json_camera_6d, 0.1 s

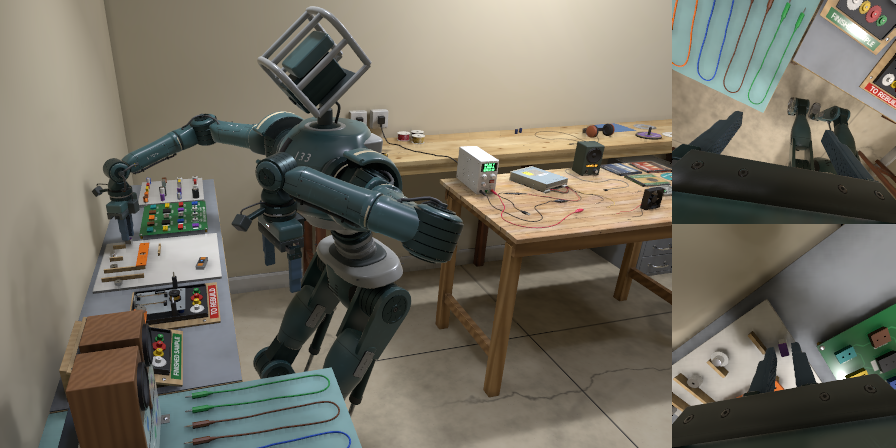R -645 32 1653, 0 91 41, 9 -41 91, 22. L -107 94 1056, 0 91 42, -49 -36 79, 110. Base. Camera 755, 0 -91 -41
{"right": {"position": [-0.645, 0.032, 1.653], "rotation": [-0.996, -0.040, 0.084, 0.093, -0.409, 0.908], "gripper": 0.022}, "left": {"position": [-0.107, 0.094, 1.056], "rotation": [-0.870, 0.205, -0.448, -0.493, -0.363, 0.791], "gripper": 0.110}, "base": [0.000, 0.000, 0.000]}

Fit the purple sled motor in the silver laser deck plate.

{"right": {"position": [-0.645, 0.038, 1.655], "rotation": [-0.996, -0.040, 0.085, 0.094, -0.409, 0.908], "gripper": 0.022}, "left": {"position": [-0.107, 0.094, 1.057], "rotation": [-0.870, 0.205, -0.448, -0.493, -0.363, 0.791], "gripper": 0.110}, "base": [0.000, 0.000, 0.000]}
